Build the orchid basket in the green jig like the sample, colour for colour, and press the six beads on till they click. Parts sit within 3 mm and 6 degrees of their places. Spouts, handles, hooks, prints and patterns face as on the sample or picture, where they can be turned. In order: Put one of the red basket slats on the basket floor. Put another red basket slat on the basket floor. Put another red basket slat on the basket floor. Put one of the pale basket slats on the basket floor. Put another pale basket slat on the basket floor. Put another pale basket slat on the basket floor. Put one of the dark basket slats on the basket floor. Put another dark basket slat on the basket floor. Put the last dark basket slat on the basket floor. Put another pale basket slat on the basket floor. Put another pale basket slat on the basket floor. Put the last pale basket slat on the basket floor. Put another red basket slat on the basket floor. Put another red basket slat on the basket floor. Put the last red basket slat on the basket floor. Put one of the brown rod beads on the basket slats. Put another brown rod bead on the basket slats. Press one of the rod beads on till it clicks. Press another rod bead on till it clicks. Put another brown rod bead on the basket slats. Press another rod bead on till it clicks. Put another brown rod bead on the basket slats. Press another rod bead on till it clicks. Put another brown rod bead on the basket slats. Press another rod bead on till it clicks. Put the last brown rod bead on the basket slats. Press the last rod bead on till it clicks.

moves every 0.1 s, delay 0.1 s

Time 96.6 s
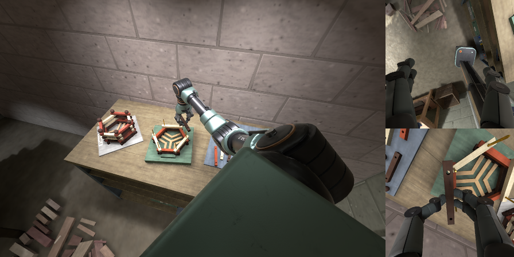C550 R488660397500600500410500456009t500486645i512513646m488513646e533610331 L381560227500600500571500570126t500575645i512426647m488426647e423485161 E455550

R494501496
R496502497
R498502498
R500503499
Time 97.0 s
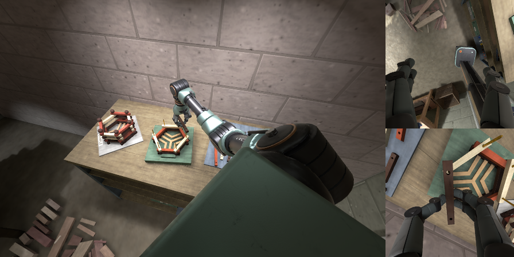C550 R486661395501600499410500456009t500486645i512513646m488513646e531611331 L381560227500600500571500570126t500575645i512426647m488426647e423485162 E455550

R501503499
R501503499
R501503499
R501502499
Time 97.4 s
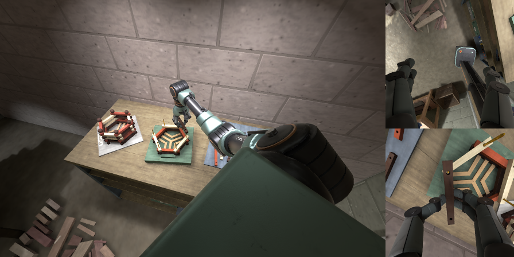C550 R486663395501600499410500456009t500486645i512513646m488513646e530611330 L381560227500600500571500570126t500575645i512426647m488426647e423485161 E455550

hold
hold
hold
R501503499
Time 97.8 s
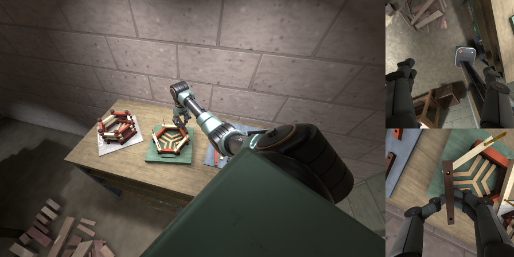C550 R486663395501600499410500456009t500486645i512513646m488513646e530611330 L381560227500600500571500570126t500575645i512426647m488426647e423485161 E455550

R501508499
R501516499
R501522499
R501522499
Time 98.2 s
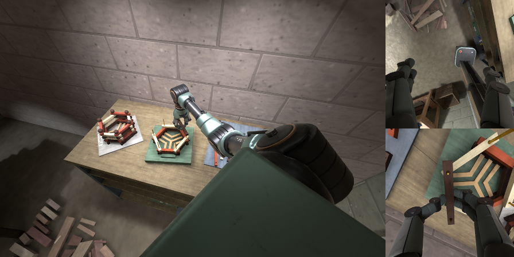C550 R486670395501600499410500456009t500486645i512513646m488513646e529612329 L381560227500600500571500570126t500575645i512426647m488426647e423485162 E455550

R500517499t500518491i500484493m500485494
R500511499t500506497i500495498m500495498
R501505499t500499500i500501500m500501500
R501501499t500498500i500502500m500502500
